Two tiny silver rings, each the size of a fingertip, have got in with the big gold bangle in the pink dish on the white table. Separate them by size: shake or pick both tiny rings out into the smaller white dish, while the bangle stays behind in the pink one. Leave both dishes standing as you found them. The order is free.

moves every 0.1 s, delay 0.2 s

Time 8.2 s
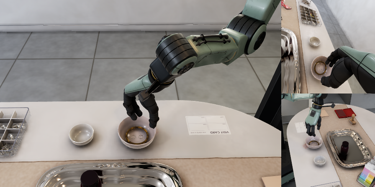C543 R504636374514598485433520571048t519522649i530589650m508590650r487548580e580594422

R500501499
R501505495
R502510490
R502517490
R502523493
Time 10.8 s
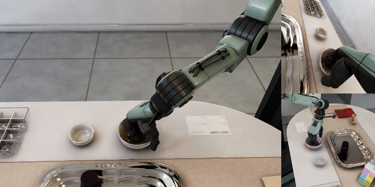C543 R505657370514598485433521571047t519523649i530589650m508590650r487548580e581595421

Rt500504500i500495500m500496500
Rt500504500i500495500m500496500
Rt500504500i500495500m500496500
Rt500504500i500495500m500496500
Rt500504500i500495500m500496500
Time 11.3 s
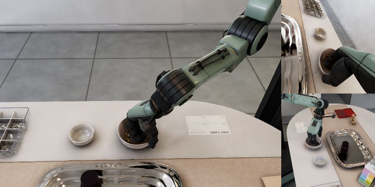C543 R505656371514598485433521571033t520530649i530581650m508583650r487548580e581595422

Rt500505500i500495500m500496500
Rt500499500i500501500m500496500
Rm500496500
R501500500m500496500
R501500499m500495500
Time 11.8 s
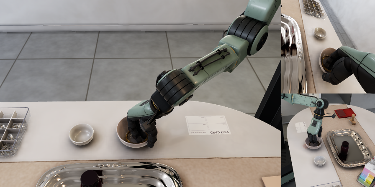C543 R505656371514598485433521571022t520535649i530574650m508577650r487548580e581595422

R501500499m500495500
R501499498m500495500
R502499498501500501500m500495500
Rm500495500
R501500499501500501500m500495500
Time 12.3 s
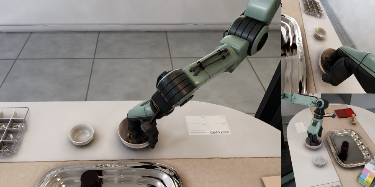C543 R505656371514598485433521571023t520532649i531577650m508570650r487548580e581595422

R501499499502500501500m500495500
R502498499505500505500t500508498i500497499m500498498r500500499
R502496498508500508500t501517496i499493498m500496497r500500497
R503494497511500510500t502525493i499489497m499492495r500500496
R502490497512500511500t502523493i499489497m499490495r500500496
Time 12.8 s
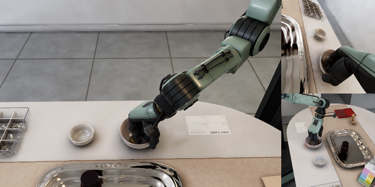C543 R506656370510599490432514572019t520532649i530577650m508563650r487548580e583595420

R503487498512500511500m499487494r500500496
R503484498511500511500i499492498r500500497
R502485497511500511500t501520494m499487494r500500497
R502486498510500509500m499486493r500501497
R501491498506500505500t501520493i499492497m499487493r500501497
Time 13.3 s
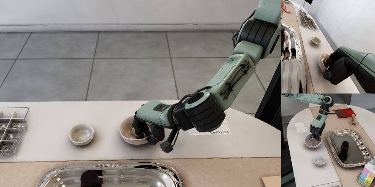C543 R506650370490599511432485572008t520540647i530571649m508564649r487548574e587593414

Rr500501497
Rr500501497
hold
R501500501r499501498
Rr499502499
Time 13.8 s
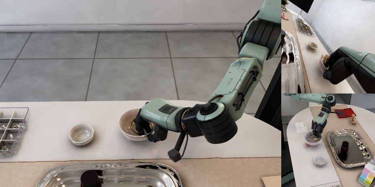C543 R506646369482596520434473570008t520540648i530570649m507564650r487550569e588592411

R500500500500500501500
R499498500499500501500
R496496500496501500500
R492493498492502499500m500486492
R487489496489503498500
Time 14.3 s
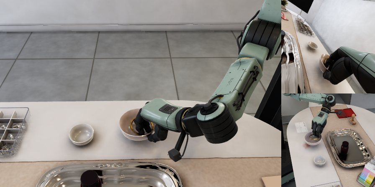C543 R506646369481596520434473570008t520540648i530570649m507563650r486552568e588592411

R481486494487504499500t501519493
R475485493485505499500t500520493i499493498
R472485493484506499500m496487493
R469484493483506500500
R468485493483507500500
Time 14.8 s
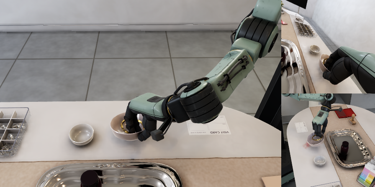C543 R498641366484599499439490579008t521540648i530570648m511563649r486552568e582591413

R469487495484507500500
R469490496484507501500
R470492498484507501500
R472493500484507501500
R473493501484507502500
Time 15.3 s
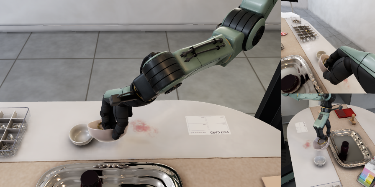C543 R481633361482594471450516585008t520540648i529570649m509563649r486552568e571585414

R475494503484507503500
R477494504483507503500
R480495505483506503500
R482496506483504503500m498486492
R485497507483504504500
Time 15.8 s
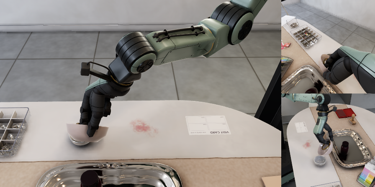C543 R465629361473580447460541582008t520540648i529570649m509563649r486552568e565584419

R488498509483504504500
R492500510483503504500
R495500512483501505500
R499501514483501505500
R502501515483500505500
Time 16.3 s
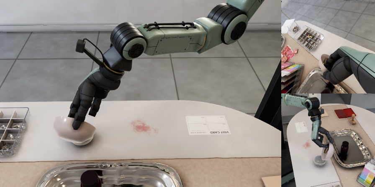C543 R457627364464557427462563568008t520540648i529570649m510563649r486552568e566590429

R504502515483499505500
R504503516483499505500i500494497
R504504516483500505500
R505505516483500505500i500494498
R505506515483499504500
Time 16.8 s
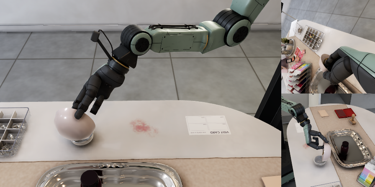C543 R458627371460528413455577545007t520540648i530570649m510563649r486552568e576600442

R504507515483500504500
R504507514485500504500
R504506512487500504500
R503505509489500504500
R502505508491500503500
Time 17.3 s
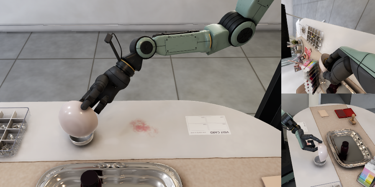C543 R460629379459496409449584520008t520540648i530570649m510563649r486552568e584605450

R502504506493500502500i499495498
R502502504494500501500
R501501503
hold
R500500500499500500500
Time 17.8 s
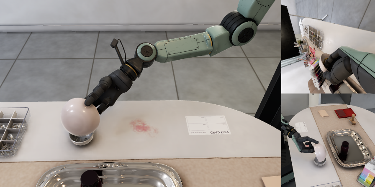C543 R461631383460480411445583506008t520540648i530570648m510563649r486552568e587606453

hold
Rt501520493m497486492
hold
hold
hold
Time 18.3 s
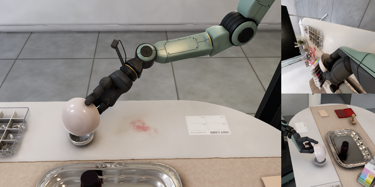C543 R461631384460478411445583505008t520540648i530570648m510562649r486552568e587606453

R500498498503500500500
R499496495507500499500i500495498m496486492
R498494491510500497500
R497493488513500496500
R496492486515500496500i499496499
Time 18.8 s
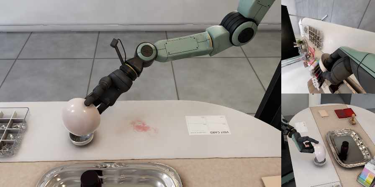C543 R461630383460483410445583509007t521539648i530570648m511562648r486552568e586606453

R495492485516500496500
R495492484517500496500
R496493485518500495500i500495498
R496494485518501495500
R496495484517501495500
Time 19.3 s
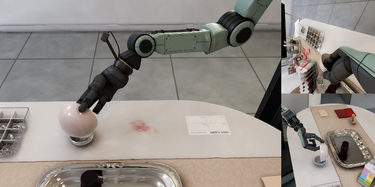C543 R459628375459512409452581532008t521539648i530570649m511562648r486552568e581603447

R496496484517500495500i499496499
R496497484518500496500
R499498485518500496500
R503498487517499495500i500495498
R507498489517498496500
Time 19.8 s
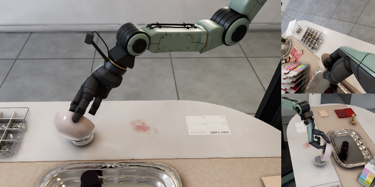C543 R457627367461545420460570559008t521539648i530570649m511562648r486552568e570594435

R510499490518497496500
R513501492518496496500t499521493i499496499
R516502493517496497500
R520504495517495497500
R522505496517494497500i500495498
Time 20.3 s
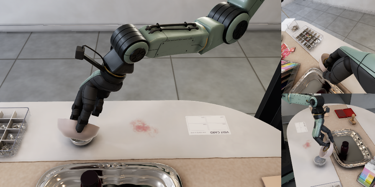C543 R461628362469572438462551577008t521539648i531570648m511562648r486552568e565585423

R524504497517493498500
R527505498517493498500
R529506500516493498500t500521493i499496499
R530507502516492499500
R531508503516492499500
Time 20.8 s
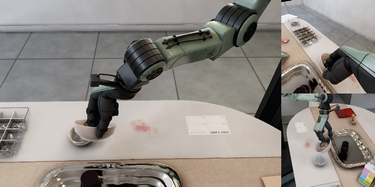C543 R474631361479589461454526585008t521539648i531570648m511562648r486552568e568584415

R532510504517493499500
R532513506517493500500
R532516508517493501500
R531519508517494501500
R528520508517495501500
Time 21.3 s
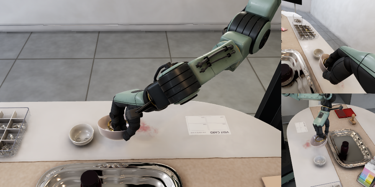C543 R491637364484598488442501582008t521539648i531570649m511562648r486552568e578589413

R522519507515495501500
R516517505512496501500
R510513503509498501500m496486493
R506510502506499500500
R503511501503499500500i500495498
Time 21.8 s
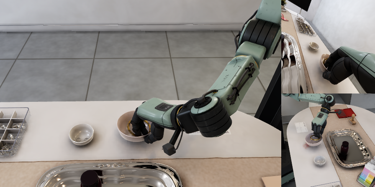C543 R505648369482597514435477572008t521539648i531570649m511562648r486552568e587592412

R501513500501500500500m495486492
R500512500499500499500
R500509501497500497500m498487493
R499507502495500495500m504495498
R499505502494500494500t500517494i500498499m502498499
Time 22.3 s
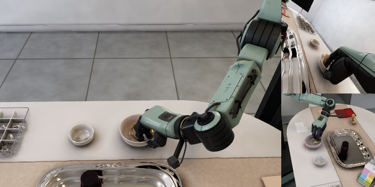C543 R507654369482596519434473570008t520539648i531570648m503562649r486552568e587591410

R499504502494500494500t499505499i499499500m498498499
R499503501495500495500t499497501i499499500m496497498
R499503501495500495500t500496501
R500502500495500495500t500498500i500500499m498498498
R501500500496500496500t500500499i501502500
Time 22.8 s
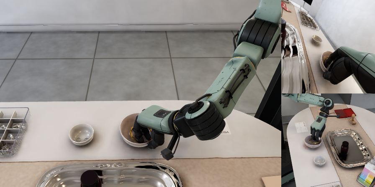C543 R506656369491599510432486572011t520538648i530571649m504565650r486552568e586593414

Rt500499499i501506500m500506500r500499503
R500500500499500499500t500495500i501512502m501513501r500498505
Rt499491500i501517501m503520501r500499506
Rt500490500i500515501m504519501r500499506
Rt500494500i500508500m503512501r501499506
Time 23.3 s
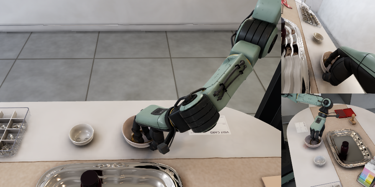C543 R507657369496600504432495573019t520534648i531576649m503569648r486551570e585594415

Ri499502500m503505500r501498505
R500496500i500498500m502501500r500499504
R500492500r500499502
R500487500
R500483501t500498500i500502500m500503500
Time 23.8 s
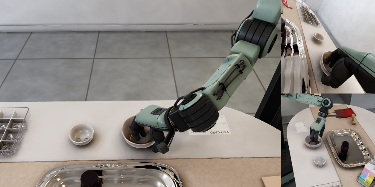C543 R507656369497600504432495573044t520525648i531589649m507587649r487549579e585594415

R500478501t500497500
R500474501
R499470501
R499468501
R499470500
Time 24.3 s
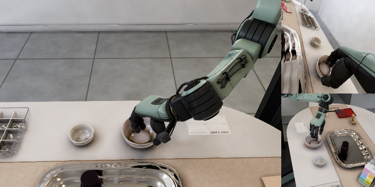C543 R507645369497600504432495573048t519523648i531590649m508590649r487548580e586594416

R499473500
R500479501
R500485501
R500492500
hold
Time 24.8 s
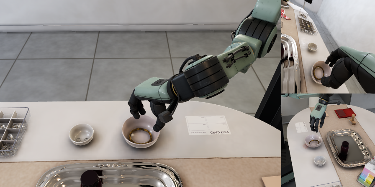C543 R506630370497600504432495573049t519522648i531590649m508590649r487548580e584593415

hold
hold
hold
hold
hold
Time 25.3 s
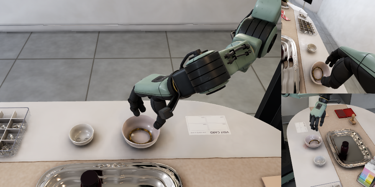C543 R506628370497600504432495573049t519522648i531590649m508590649r487548580e584592414

hold
hold
hold
hold
hold
